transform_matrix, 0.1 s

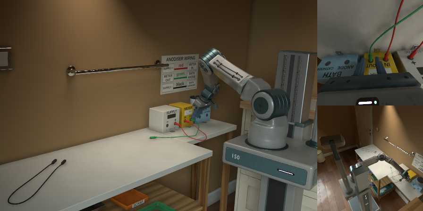R -303 -618 827, -2 -47 -88, 100 -2 -1, 30. Base. Camera 1317 569 1341, -72 -66 -22, -68 73 3
matrix: 0.014 1.000 -0.019 -0.303 0.882 -0.022 -0.471 -0.618 -0.471 -0.010 -0.882 0.827; gripper: 0.030
base: 0.000 0.000 0.000

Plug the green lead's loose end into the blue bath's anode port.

matrix: 0.002 1.000 -0.012 -0.299 0.883 -0.008 -0.470 -0.602 -0.470 -0.010 -0.882 0.862
